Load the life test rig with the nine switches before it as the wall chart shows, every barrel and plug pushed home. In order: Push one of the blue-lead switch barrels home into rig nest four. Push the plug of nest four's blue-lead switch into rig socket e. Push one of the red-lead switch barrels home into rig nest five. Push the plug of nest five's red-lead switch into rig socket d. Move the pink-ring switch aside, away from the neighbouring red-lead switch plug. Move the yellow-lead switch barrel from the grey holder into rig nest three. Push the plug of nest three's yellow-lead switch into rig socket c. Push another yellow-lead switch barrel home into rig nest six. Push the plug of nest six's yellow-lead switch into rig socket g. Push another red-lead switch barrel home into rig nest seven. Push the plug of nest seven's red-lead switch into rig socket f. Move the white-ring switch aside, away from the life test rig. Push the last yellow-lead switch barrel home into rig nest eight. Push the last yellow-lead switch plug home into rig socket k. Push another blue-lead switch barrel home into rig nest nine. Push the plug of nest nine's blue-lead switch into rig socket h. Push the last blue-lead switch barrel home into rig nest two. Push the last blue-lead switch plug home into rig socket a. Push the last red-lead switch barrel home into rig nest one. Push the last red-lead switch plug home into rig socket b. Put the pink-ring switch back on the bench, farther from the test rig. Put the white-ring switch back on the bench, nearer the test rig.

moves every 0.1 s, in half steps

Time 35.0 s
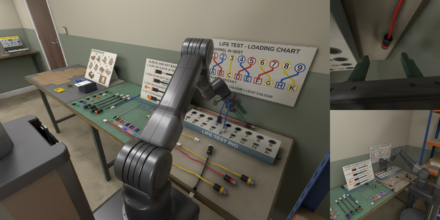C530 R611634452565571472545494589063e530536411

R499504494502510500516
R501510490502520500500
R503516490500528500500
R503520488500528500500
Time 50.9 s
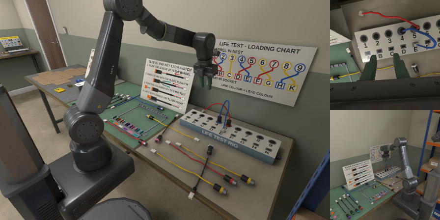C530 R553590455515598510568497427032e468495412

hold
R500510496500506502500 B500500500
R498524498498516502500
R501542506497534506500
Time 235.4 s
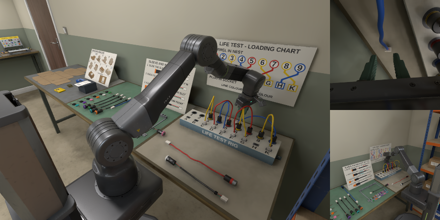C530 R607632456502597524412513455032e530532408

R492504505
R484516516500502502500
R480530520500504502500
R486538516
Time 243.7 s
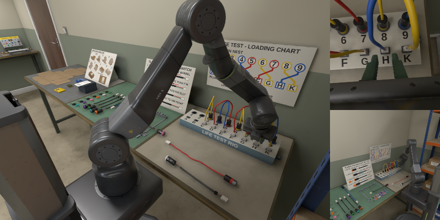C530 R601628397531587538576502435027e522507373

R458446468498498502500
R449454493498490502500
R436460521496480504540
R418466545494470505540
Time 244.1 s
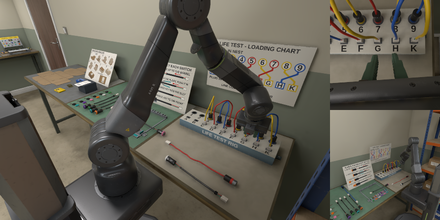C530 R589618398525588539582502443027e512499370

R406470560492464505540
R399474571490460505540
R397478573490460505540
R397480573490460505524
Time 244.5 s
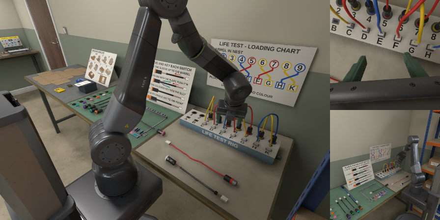C530 R568613413511592538595502469080e499493375

R397480573490458503500
R397480575490458503500
R397482575490458503500
R399484575490458503500
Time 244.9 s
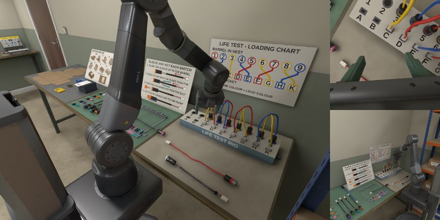C530 R546610429498595532600502500080e488489380

R399486575490458501500
R400488577490458499500
R400490577488458499500
R401494575488458499500
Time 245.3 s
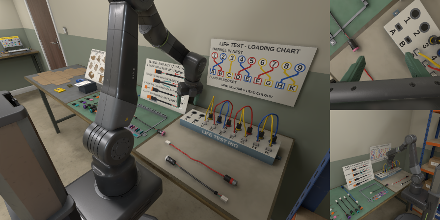C530 R524607445490597521595503531080e479489386

R405498573488458497500
R418502565487462495500
R435506553489468495500
R457510535492478497500
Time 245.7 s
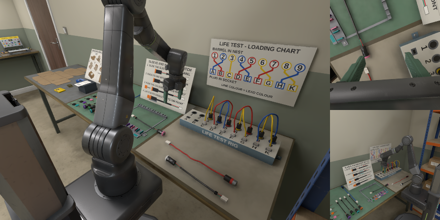C530 R508608458489599510584504554080e473490394

R476510519494486499500
R491506507
R498502500500498500500
hold
hold
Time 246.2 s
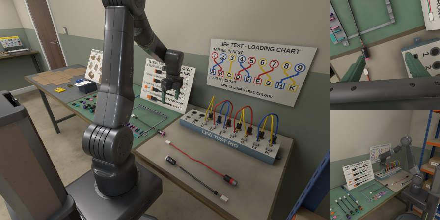C530 R506610460490599507582505558080e472492398

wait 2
R502498498
R504498496
hold
R500500498
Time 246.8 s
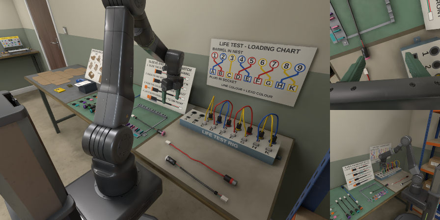C530 R507610460490599507582505558080e472492397

hold
hold
B500504500
B500514500
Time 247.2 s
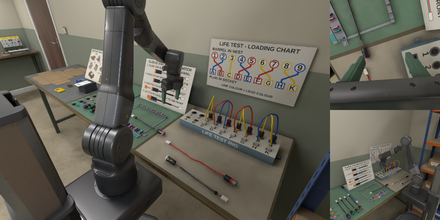C530 R506610460489599507582505558080e472492398

B500529500
B500543500
B500553499
B500558499
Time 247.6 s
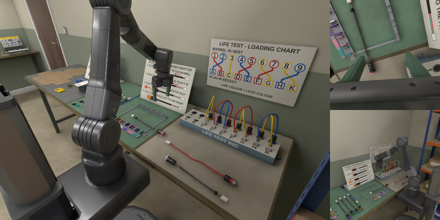C530 R492610473489599507582505557080e459492409

B500558500
B500553500
B500544500
B500532500
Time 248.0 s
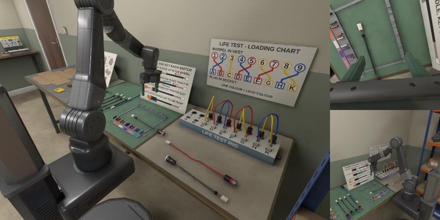C530 R475610487490599507582504558080e442492423

B500517500
hold
hold
hold
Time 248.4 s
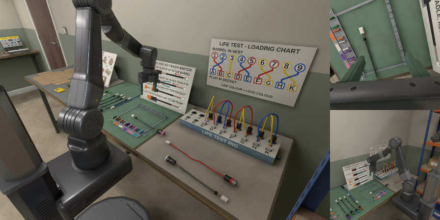C530 R474610488489599507582505557080e439492426

hold
hold
hold
R498498498
R490498505498498498500
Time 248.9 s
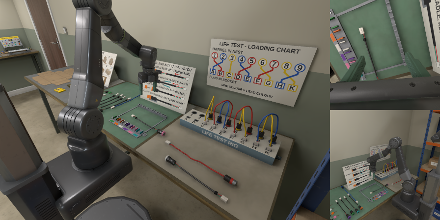C530 R474610489490599507582505557080e439492426

R480498516496494496500
R461500534491488495500
R445500552489484491500
R431500572484476486500
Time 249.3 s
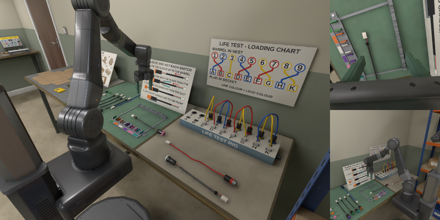C530 R466610496494600500577505563080e435494432

R427502586480468482500
R428506598480462480500
R437508603482456478500
R447512608483452474500
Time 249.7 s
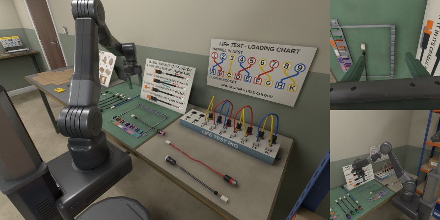C530 R451611517511598486558505582080e425504449

R458516613483448472500
R468520618487442469500
R481524621490436467500
R495528621494434464500
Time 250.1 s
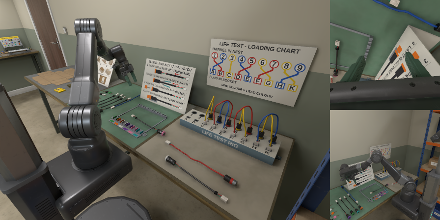C530 R444615542539591486520506598080e413522468

R507534624498432464500
R519540621504432465500
R528546612507434467500
R532548591507442473500
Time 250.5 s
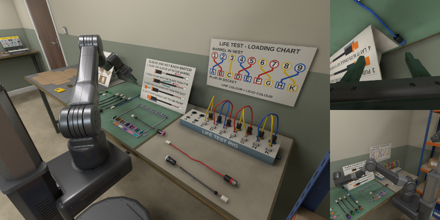C530 R446624568562578511473508596080e409540479

R530550569508454481500
R522540540507472489500
R516528518506486495500
R509514505
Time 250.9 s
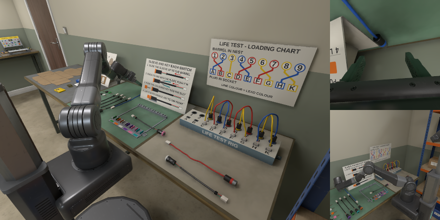C530 R450633579565571528453508588080e411548482

hold
hold
hold
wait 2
R502496496
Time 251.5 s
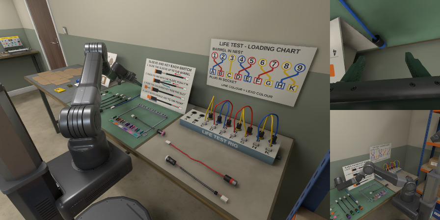C530 R451634579565571529453507588080e411548482

hold
hold
hold
R506510501
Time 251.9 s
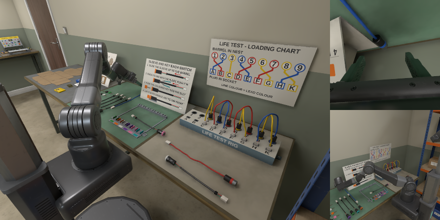C530 R451634579565571529453507588080e411547482

R515524506
R521538510
R523540510
R521534506
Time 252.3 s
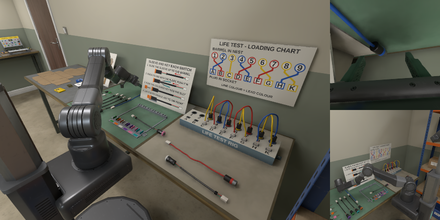C530 R456642582565571529453507588080e414554485

R514524502
R512520503
R512518503
R510514503
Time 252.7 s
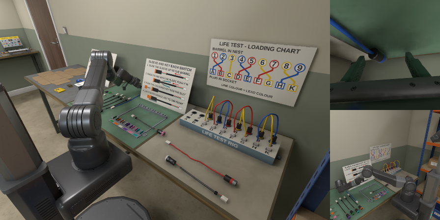C530 R458647583565571529453507588080e415559487

R506510501
R504504500
R502500498
hold
R500498496500502500460
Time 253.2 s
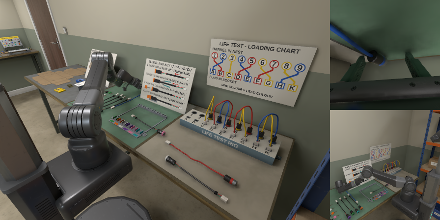C530 R459648583565571529453507588080e416561487

R500498498500502500460
R500498498500500500460
hold
R502496498500500500460
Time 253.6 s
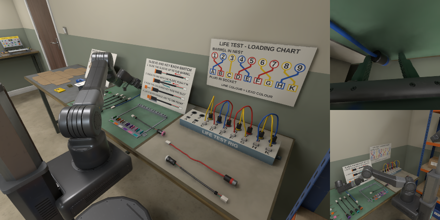C530 R459648583565571529453507588042e416561487

R500496498500500500460
R500498498502500500460
hold
hold
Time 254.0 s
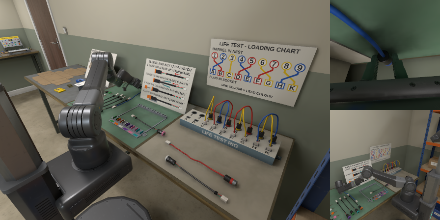C530 R459648583565570529453507588023e416561487

hold
hold
hold
R499488494500498502500
R497476492500494502500
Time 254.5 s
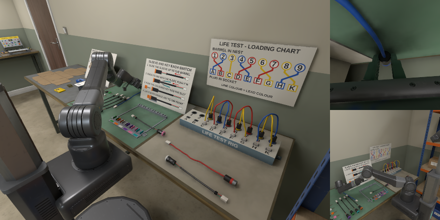C530 R459648583564571529452507588022e416560487

R493456489500490500500
R490442483498484500500
R485420475496478504500
R482404468495472509500
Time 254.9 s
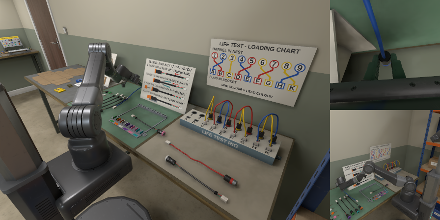C530 R457636580560572536442507581022e416545482

R478390460491468511500
R477386454487468511500
R477384452483470514500
R479388450482474516500
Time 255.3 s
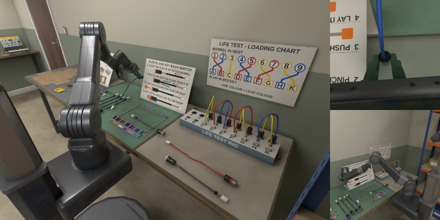C530 R452612571544579542425508565022e418521467

R481400452482484516500
R481414454480494516500
R481428456481504514500
R483436452483516512500
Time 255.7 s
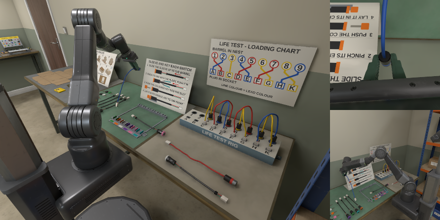C530 R448593561532589533420507559022e418510456

R490442443485528512500
R497444434489540511500
R504450423491552511500
R509454415491560509500
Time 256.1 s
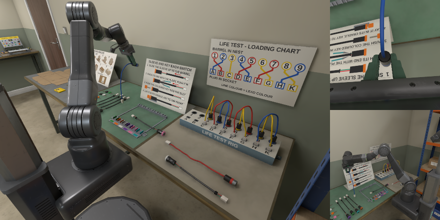C530 R447582548531593518438506578022e418504449

R516460408493564509500
R518464402495566507500
R517466400497568506500
R514470404499568506500
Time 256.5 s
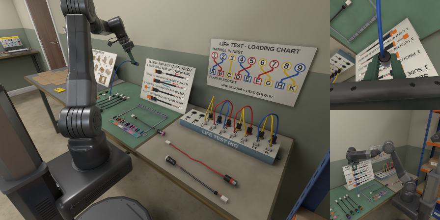C530 R450574528530595500480506598022e420497439

R513472410499568506500
R513472414498568504500
R514474420500568504500
R518474422500568504500
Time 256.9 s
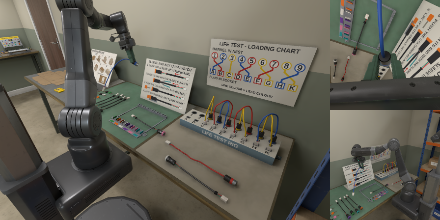C530 R453569510523597488529505596022e422492429

R522474421500566504500
R526474421502566504500
R531476416504566504500
R537476414504566504500
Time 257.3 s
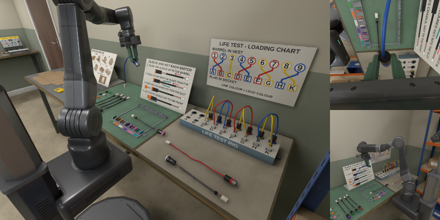C530 R459564493512597481571505571022e426487418

R541474411504566504500
R545474409504564504500
R547474411506564501500
R549474416506564501500
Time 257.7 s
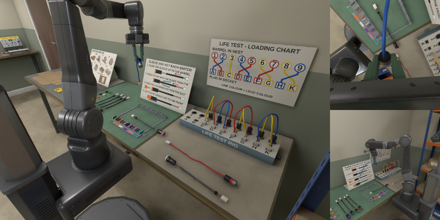C530 R468558475500598483595505529022e427483404

R554474424508564499500
R559476431508564499500
R564476439508564497500
R571476446508564497500
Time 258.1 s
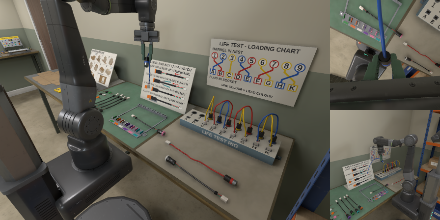C530 R481553460494599490598505482022e427482394

R578478455508564495500
R583478463507564493500
R588480475507564493500
R593480484507564491500
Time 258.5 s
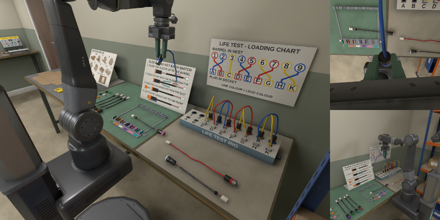C530 R499549452494600499579504438022e431482394

R598482496505564491500
R601484505505564491500
R602486515503564490500
R601488523503564490500
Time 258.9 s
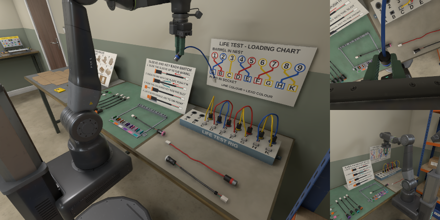C530 R520545453501600504541503409022e441485401

R598494532501564490500
R594500536501564490500
R588510537499560490500
R578520534499552492500
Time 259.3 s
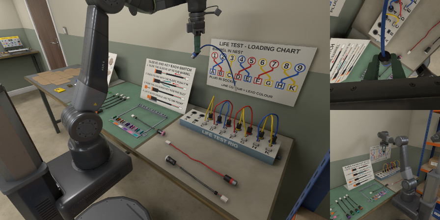C530 R541545460509600501495502400022e456491412

R563532529499542494500
R550540521500532498500
R539552512502522500500
R531566507502514502500
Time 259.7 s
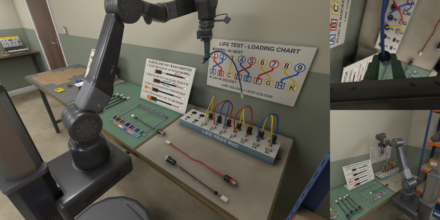C530 R554554465510599499470502405022e467498420

R521586504500508504500
R516602500501504506500
R510616501
R506618499502500498500
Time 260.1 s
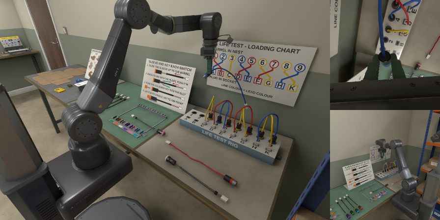C530 R558576466507600499466501406022e473503423

R504608502499500490500
R502590502497500486500
R498550502497500490500
R498514500
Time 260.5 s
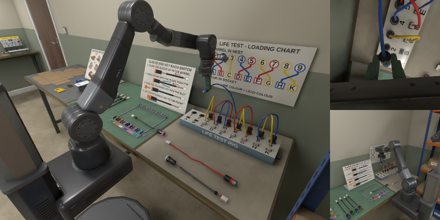C530 R559595466513599497466502406022e474505426

hold
R498498498
hold
R498508498497500494500
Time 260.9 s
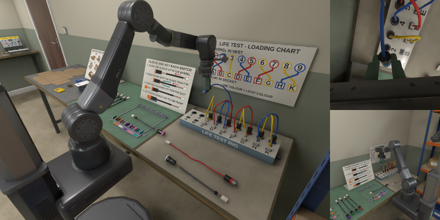C530 R559595466513599497466502406022e474505426

R498536500492500481500
R496560502488500467500
R492564503486500459500
R490556503485500457500
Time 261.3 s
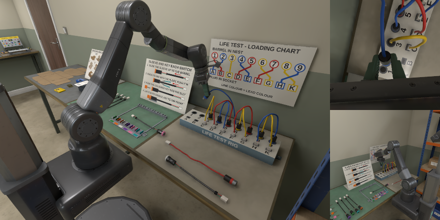C530 R559606466533594489466501406022e471506430

R488550503487498457500
R488546503488498461500
R486544503488498465500
R488542505491500471500
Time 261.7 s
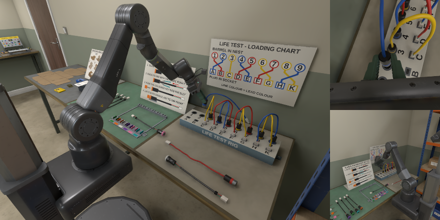C530 R557617467558579481467502406022e470509436

R488542505493500477500
R490538501496498482500
R494530499
R496520498500500496500
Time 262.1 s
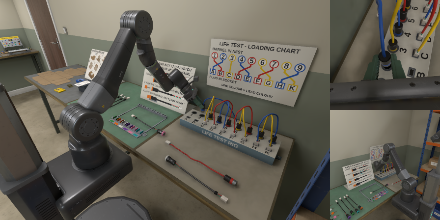C530 R555625468568571479468503405022e473514440

hold
hold
R500498498
hold
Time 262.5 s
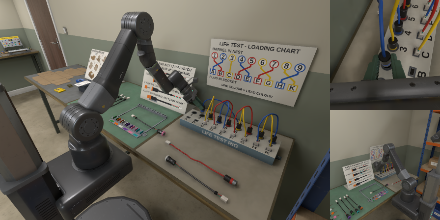C530 R555626468568570479468503405022e474514441

hold
hold
R496498500
hold
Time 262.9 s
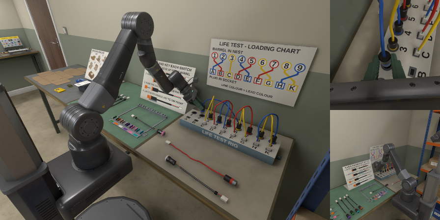C530 R555626468568570479468503405022e474514441

hold
hold
hold
hold
